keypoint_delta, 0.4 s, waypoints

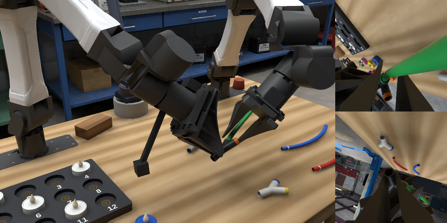R 88 329 530, 81 58 11, -43 46 78, 13. L 128 335 592, -65 70 -30, 76 56 -34, 24. Camera 421, 0 42 91, 100 0 0

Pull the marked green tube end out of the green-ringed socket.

R500500500495505508504496492 L500488500500500500500500500
